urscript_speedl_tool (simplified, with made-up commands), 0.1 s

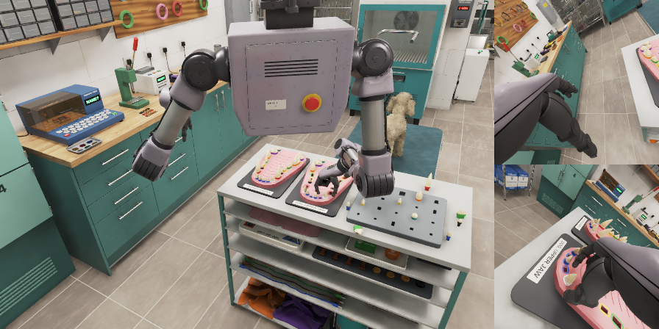R 289 864 1168, -1 100 -2, -88 0 48, 29, tips 15 15 124, 23 76 125, 5 43 72, -11 41 63, -27 37 58. L -295 625 1314, 0 100 0, 1 0 -100, 96, tips 15 12 123, 26 -105 124, 5 -106 125, -16 -106 122, -40 -102 103. Base. Camera 922, -3 52 85, 100 5 0

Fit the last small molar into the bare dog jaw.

right: speedl(in_tool([-0.002, -0.052, -0.144, 0.00, -0.01, -0.21]), a=5)
right: rq_move(181)
right: set_thumb([0.000, 0.000, 0.000])
right: set_index([0.000, 0.000, 0.000])
right: set_middle([0.000, 0.000, 0.009])
right: set_ring([0.000, 0.000, 0.000])
right: set_little([0.000, 0.000, 0.000])
left: speedl(in_tool([0.000, 0.000, 0.000, 0.00, 0.00, 0.00]), a=5)
left: rq_move(0)
left: set_thumb([0.000, 0.000, 0.000])
left: set_index([0.000, 0.000, 0.000])
left: set_middle([0.000, 0.000, 0.000])
left: set_ring([0.000, 0.000, 0.000])
left: set_little([0.000, 0.000, 0.000])
set_base([0.000, 0.000, 0.00])
